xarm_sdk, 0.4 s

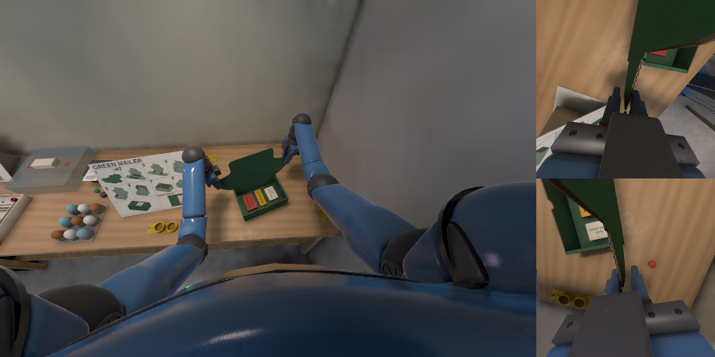R 642 -183 176, -9 25 -96, 96 27 -2, 20. L 548 157 176, 2 -16 -99, -96 -27 2, 20. Base. Camera 101 -10 902, 52 -8 -85, -15 -99 0
right.set_servo_cartesian([642.4, -182.7, 176.1, -178.7, -15.2, 105.4])
right.set_gripper_position(184)
left.set_servo_cartesian([547.8, 157.3, 176.1, 178.7, -9.3, -74.4])
left.set_gripper_position(185)
base.move(0.0, 0.0, 0.0)

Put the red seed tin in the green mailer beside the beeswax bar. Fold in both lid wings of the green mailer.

right.set_servo_cartesian([640.7, -182.1, 176.7, -179.0, -15.2, 105.5])
right.set_gripper_position(58)
left.set_servo_cartesian([546.4, 156.0, 177.0, 179.0, -9.3, -74.2])
left.set_gripper_position(58)
base.move(-0.1, -0.2, 0.0)
